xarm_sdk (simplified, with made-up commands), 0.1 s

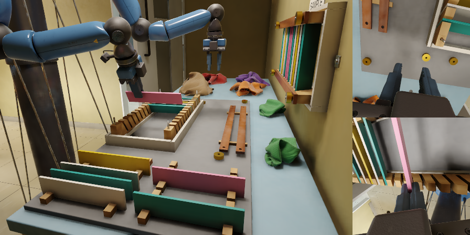R 315 -8 150, 0 45 -89, 0 -89 -45, 5. L 527 339 194, 0 0 -100, -100 0 0, 32. Base. Camera 667 -728 328, -28 90 -32, 96 28 -3
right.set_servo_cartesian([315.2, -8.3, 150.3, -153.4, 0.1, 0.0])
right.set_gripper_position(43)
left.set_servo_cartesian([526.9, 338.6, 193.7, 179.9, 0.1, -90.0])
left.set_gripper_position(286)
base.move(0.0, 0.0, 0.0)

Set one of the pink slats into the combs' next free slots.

right.set_servo_cartesian([316.8, 41.1, 137.6, -148.9, 0.0, 0.0])
right.set_gripper_position(0)
left.set_servo_cartesian([526.9, 338.4, 193.3, 179.9, 0.0, -90.0])
base.move(0.2, 0.0, 0.0)
